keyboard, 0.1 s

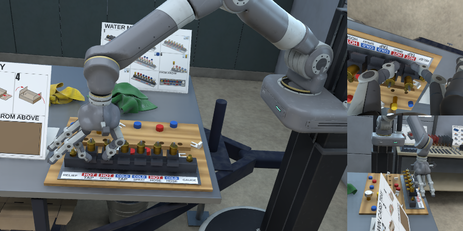R -160 615 809, -5 100 -2, -95 -5 -30, 28, tips 0 -27 175, 30 124 157, 0 25 178, -30 125 157. Camera 707, 5 49 87, 99 -10 0

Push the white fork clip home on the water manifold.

> r1 s1 z2
